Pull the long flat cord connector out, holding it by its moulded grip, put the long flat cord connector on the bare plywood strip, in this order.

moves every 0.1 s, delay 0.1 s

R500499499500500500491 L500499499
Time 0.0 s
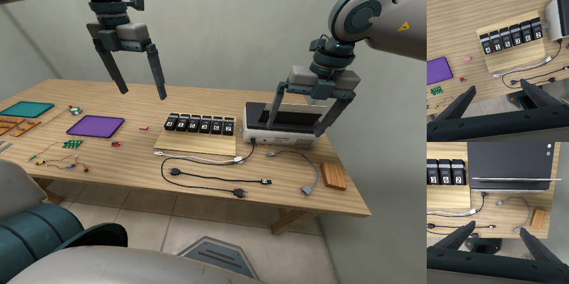C547 R561574332500600500597500475128e634520291 L444557355500600500597500475128e371503314

R498502501501499500500
R494507506504499499478
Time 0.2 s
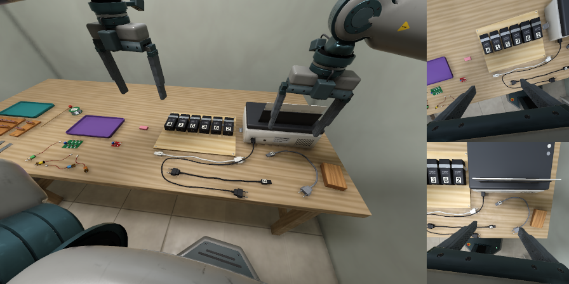C547 R560574332500600500597500475119e634520292 L444557355500600500597500475128e371503314

R487517514507498499500
R479527522511496498476
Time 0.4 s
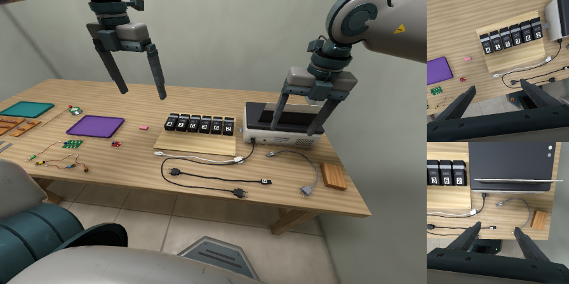C547 R559576333500600502597500476097e633521292 L444557355500600500597500475128e371503314

R473535529514495498500
R471541533516495497476 L501499499
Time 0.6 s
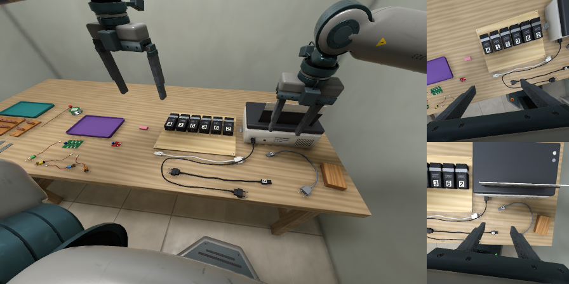C547 R556580337502600508598500478072e631522295 L444557355500600500597500475128e371504314

R473545535516494497500
R476548535516494497500e483527522
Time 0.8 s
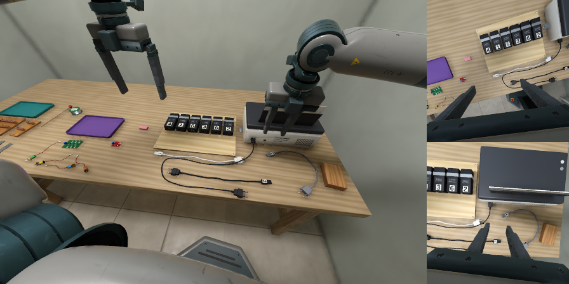C547 R551587343503599516598500481047e628525299 L444557355500600500597500475128e371503314

R482547532516494498500e487527517
R488544527515495498500
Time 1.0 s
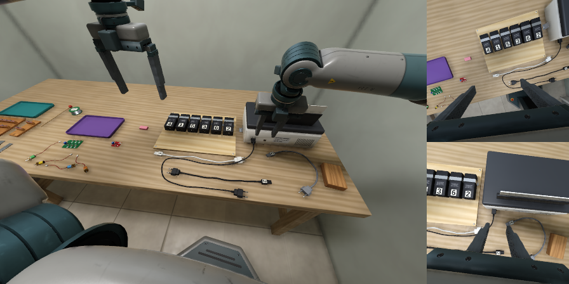C547 R547595349504597525599500484047e625529302 L444557355500600500597500475128e371503314

R493536520512496499500
R497527513
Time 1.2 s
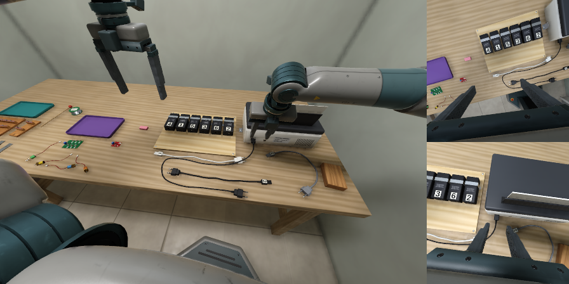C547 R545604354505594534599500487047e623535306 L444557355500600500597500475128e371503314

R499516508504499500500
hold
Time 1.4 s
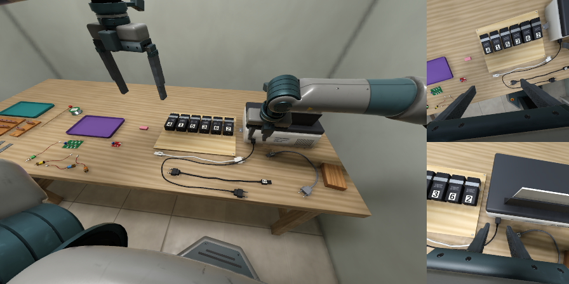C547 R545608356504593536599500488047e623538306 L444557355500600500597500475128e371503314

hold
hold
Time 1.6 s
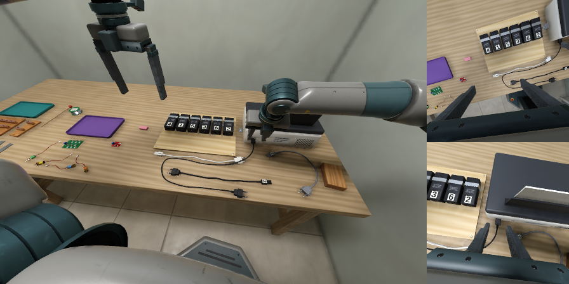C547 R545608356504593537599500488047e622538306 L444557355500600500597500475128e371503314

R501500499
hold
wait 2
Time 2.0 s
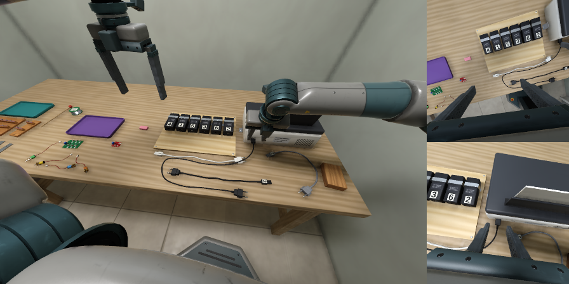C547 R545608356504593537599500488047e623539306 L444557355500600500597500475128e371503314

R501498498
hold
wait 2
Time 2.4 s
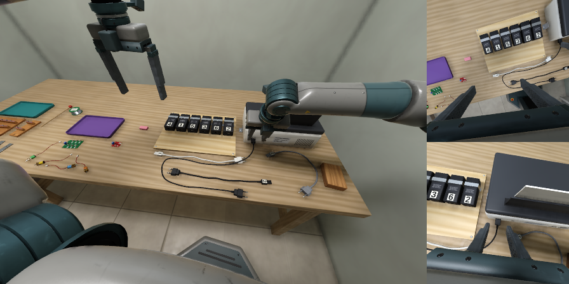C547 R545608356504593537599500488047e623539306 L444557355500600500597500475128e371504314

R501500499500500500493
R501508502
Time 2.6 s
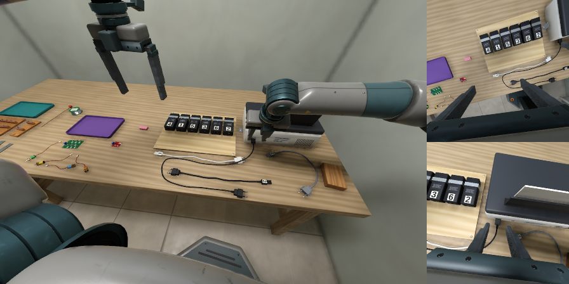C547 R545608356504593537599500488047e623539306 L444557355500600500597500475128e371504314

R502516505500500500496
R502523508
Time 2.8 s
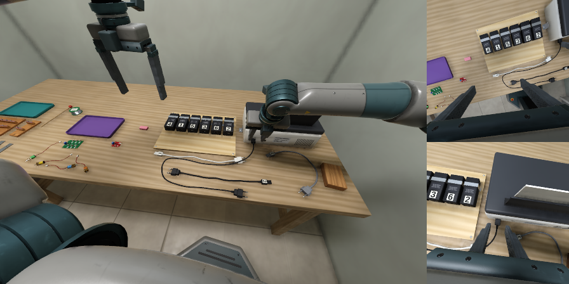C547 R545609357504593537599500488036e623539306 L444557355500600500597500475128e371504314

R502525509501500500500
R501521508
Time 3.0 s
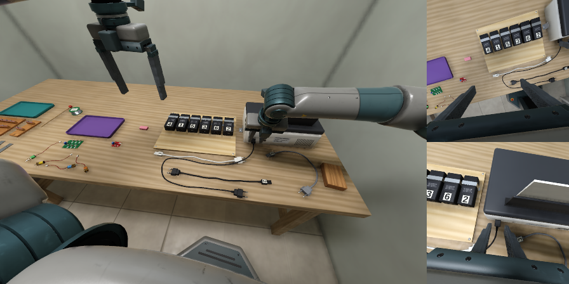C547 R545613358504593537599500488036e622541307 L444557355500600500597500475128e371503314

R501515506
R501508503
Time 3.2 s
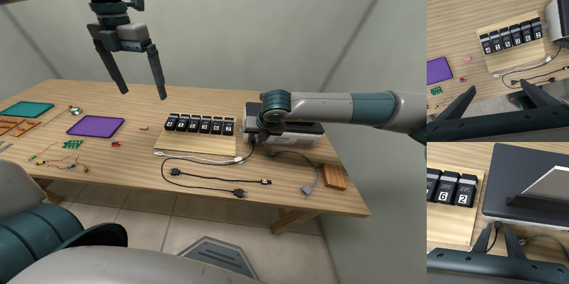C547 R545617360505593537599500488036e622544307 L444557355500600500597500475128e371503314

hold
hold
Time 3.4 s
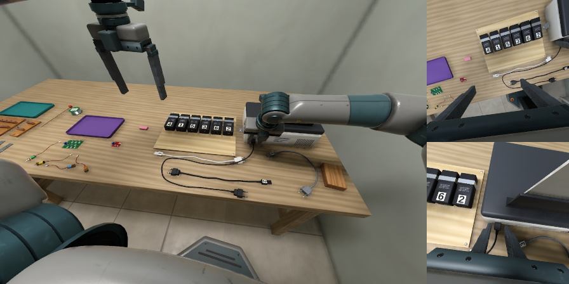C547 R545619360505593537599500488036e622545307 L444557355500600500597500475128e371503314

R500500499500500500464
hold
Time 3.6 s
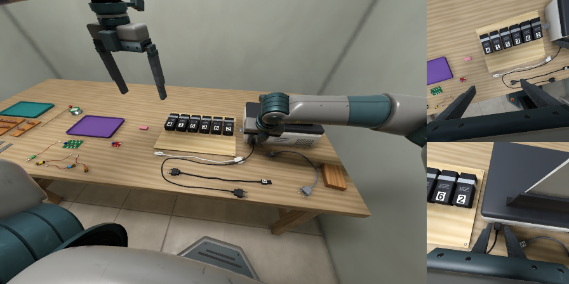C547 R545619360505593538599500488036e622546307 L444557355500600500597500475128e371504314

hold
hold
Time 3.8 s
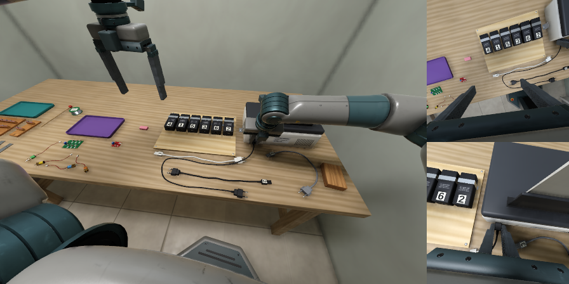C547 R545619360505593537599500488018e622546307 L444557355500600500597500475128e371504314

R501499499
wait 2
R501499497
R501499495
R500499491
R500499486
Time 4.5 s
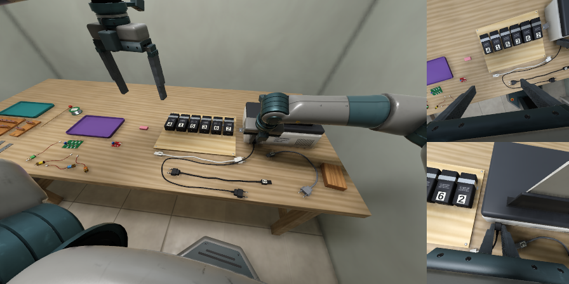C547 R545619360505593538599500488018e622546307 L444557355500600500597500475128e371503314

R499499480
R498499475
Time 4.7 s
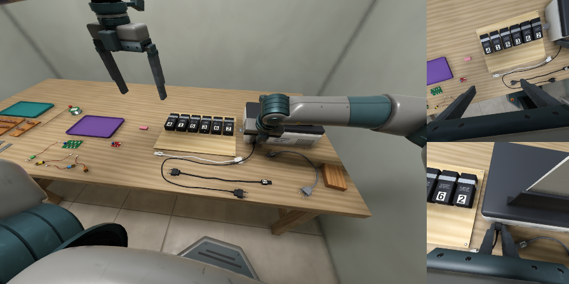C547 R545619359505592539599500488018e622546306 L444558355500600500597500475128e371503313

R498498473
R499499479
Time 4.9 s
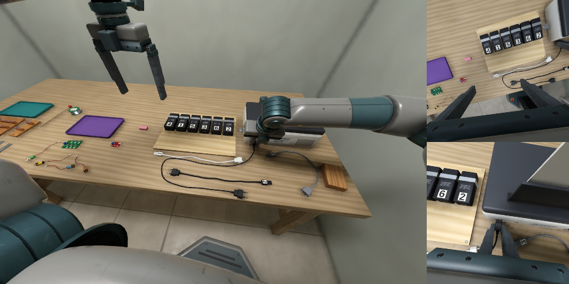C547 R545619356505592539599500488018e623546306 L444557354500600500597500475128e371503313

hold
R500501495
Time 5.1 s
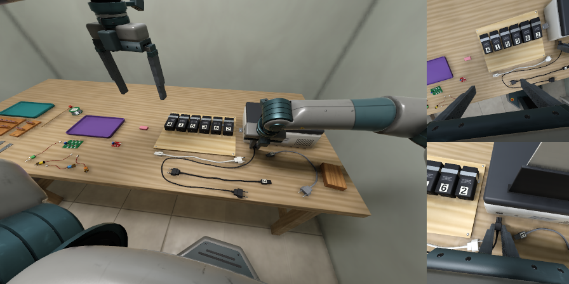C547 R545619353505592538599500488018e623546307 L444557355500600500597500475128e371504314

hold
hold
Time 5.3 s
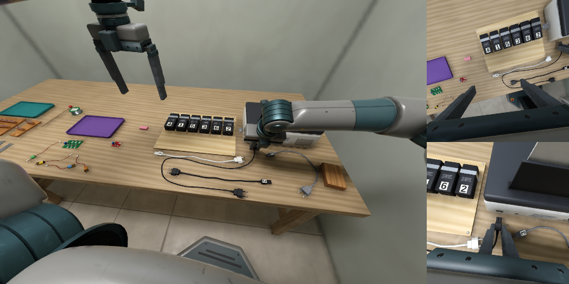C547 R545619352505593537599500488018e623546306 L444557355500600500597500475128e371504314

R500498498
hold
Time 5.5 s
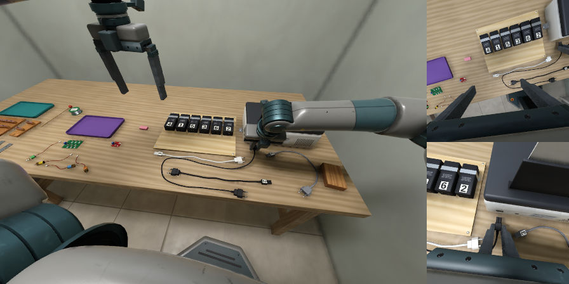C547 R544619352505593537599500488018e623546306 L444557355500600500597500475128e371503314

hold
R497493498500497500500
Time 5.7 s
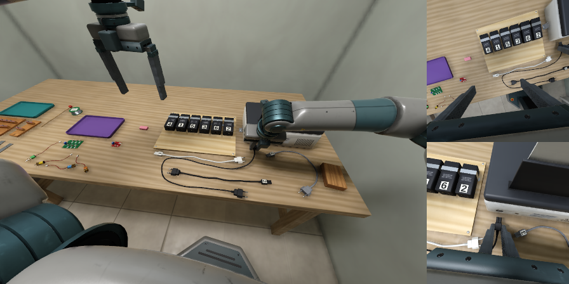C547 R544619352505593537599500488018e623546307 L444557355500600500597500475128e371503314

R492486499500493500500
R478480502499488500500
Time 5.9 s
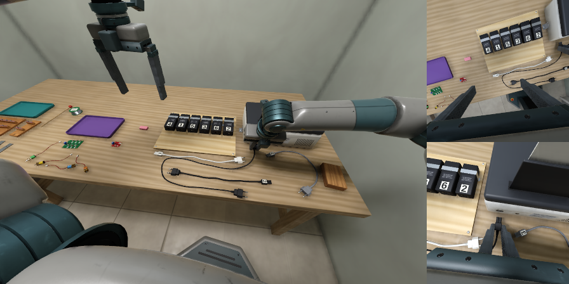C547 R544618352504593537599500489018e623546306 L444557355500600500597500475128e371503314

R463479507499483500500
R450484512498479500500
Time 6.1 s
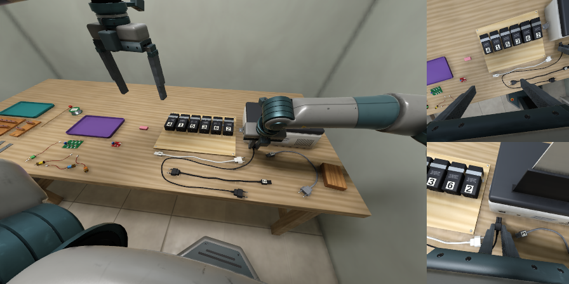C547 R542616352502593537600500494018e622544307 L444557355500600500597500475128e371504314

R444492516499477499500
R445503516499476500500
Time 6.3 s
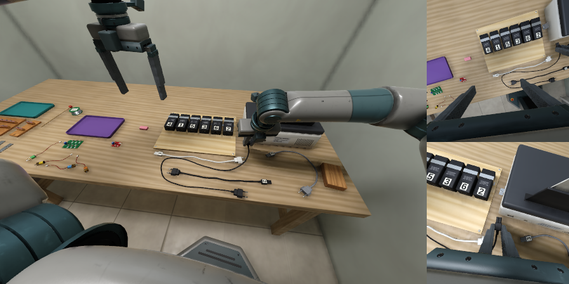C547 R532612354498593536600499509018e614541312 L444557355500600500597500475128e371503314

R450511515499476500500
R460517512499476500500
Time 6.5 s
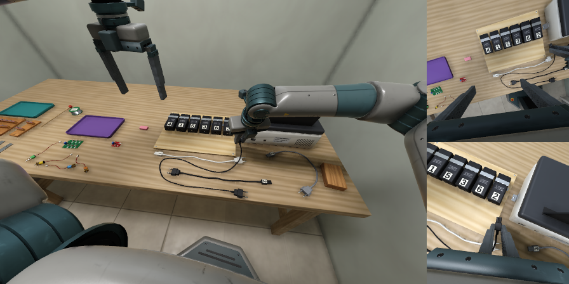C547 R525613356495594535598499518018e611542314 L444557355500600500597500475128e371503314

R469521509499477500500
R479522505499480500500
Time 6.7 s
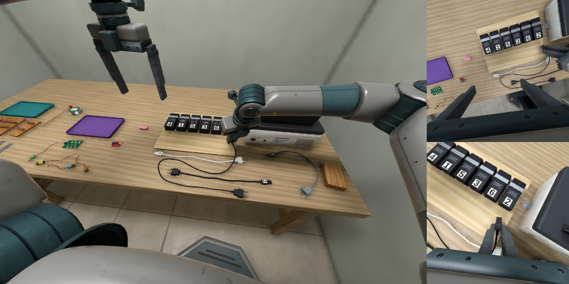C547 R517616359489594532594499535018e605545317 L445557355500600500597500475128e371503314

R486521503499483501500
R493516501499489501500
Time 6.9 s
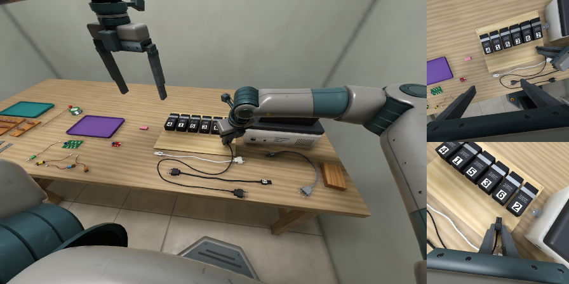C547 R513620360486594530589499545018e604548318 L445557355500600500597500475128e371503314

R497512499
R499506499500498500500
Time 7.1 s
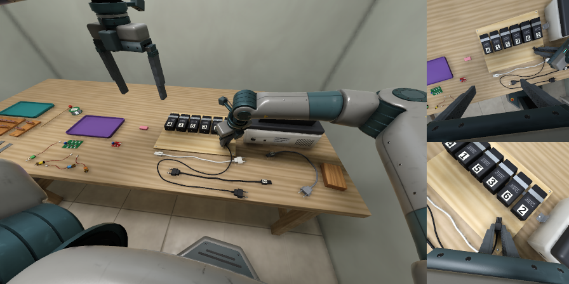C547 R512622360484594528587500550018e604549318 L445557355500600500597500475128e371503314

hold
R500500499
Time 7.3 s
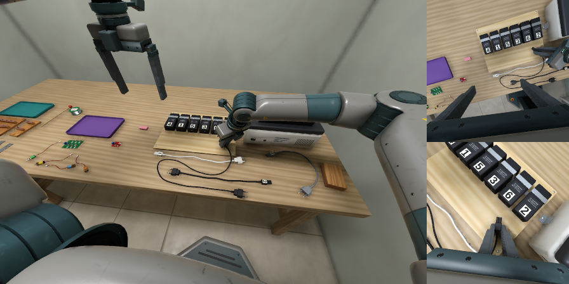C547 R512624360483595528586500552018e604550318 L445557355500600500597500475128e371503314

hold
hold
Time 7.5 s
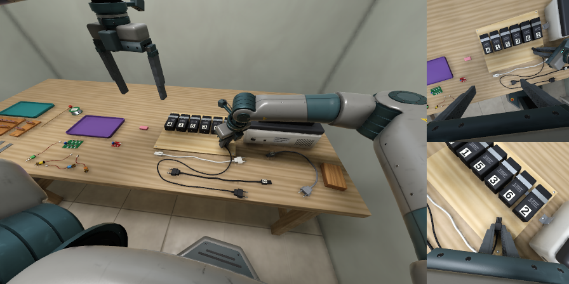C547 R512624361483594528586500552018e604550318 L444557355500600500597500475128e371503314

R501500499500500500528
hold
hold
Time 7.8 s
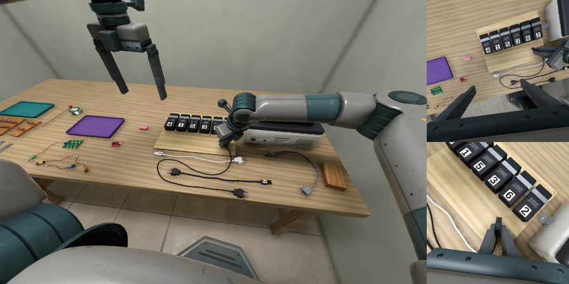C547 R512624361483594528586500552018e604550318 L444557355500600500597500475128e371503314

hold
R501494498500500500505e500495500
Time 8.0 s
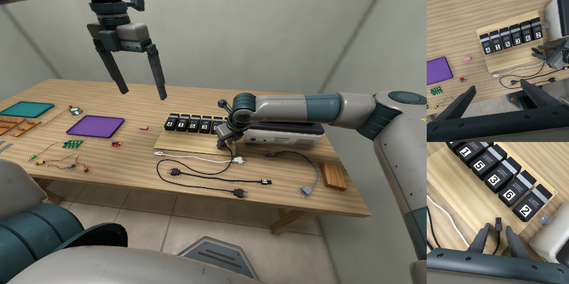C547 R512624361483595528586500552046e604550318 L444557355500600500597500475128e371503314

R502486495e502490499
R505472491500500500512e505480497
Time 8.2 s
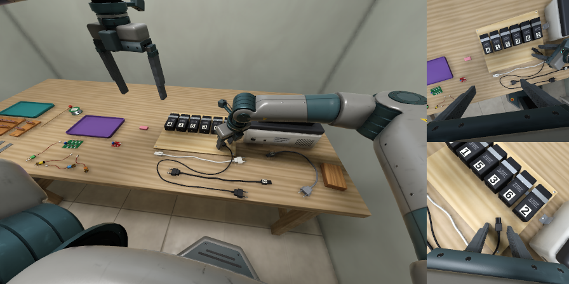C547 R512624360483595528586500552051e604550318 L445557355500600500597500475128e371503314

R508456486
R510446483500500500507
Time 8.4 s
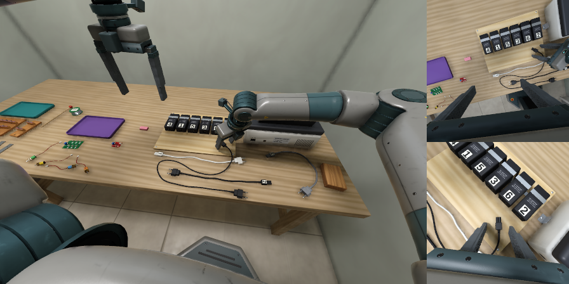C547 R512621359483595528586500552063e605548317 L445558355500600500597500475128e371504314

R511444482
R509452484
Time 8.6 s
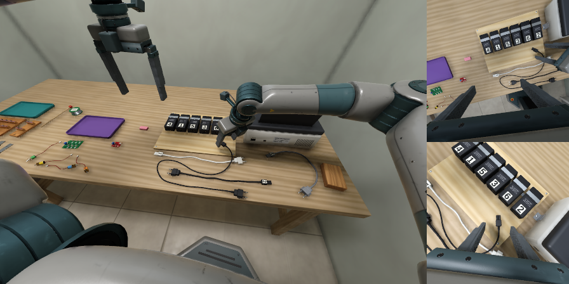C547 R514613357483594528586500552070e607542316 L444558355500600500597500475128e371504314

R507464488
R505477492
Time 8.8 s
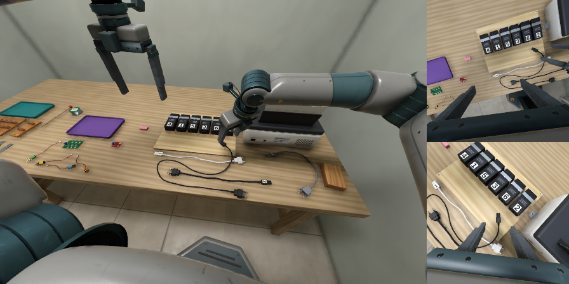C547 R515604355483594528586500552070e609536315 L444558355500600500597500475128e371504314

R503487495
R501494497
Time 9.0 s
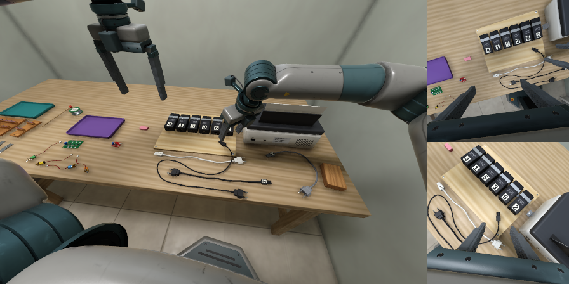C547 R516600353483595528586500552070e610534314 L444558355500600500597500475128e371504314

hold
hold
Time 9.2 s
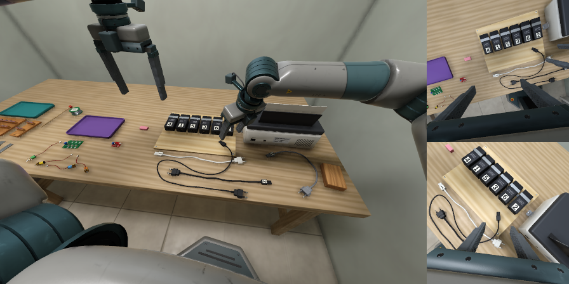C547 R516599353483595528586500552070e610533313 L444558355500600500597500475128e371504314

hold
hold
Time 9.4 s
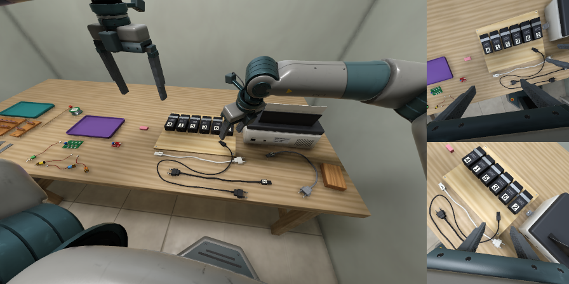C547 R516598353483595528586500552070e610533313 L444558355500600500597500475128e371504314

hold
hold
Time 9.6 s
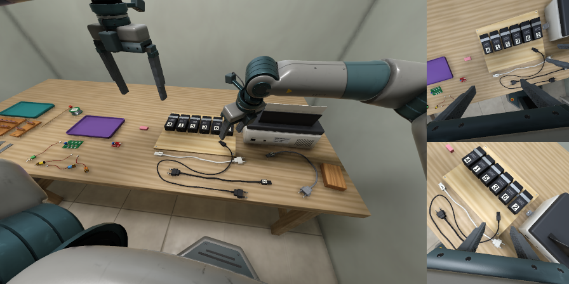C547 R516598353483595528586500552070e610533313 L444558355500600500597500475128e371504314

hold
hold
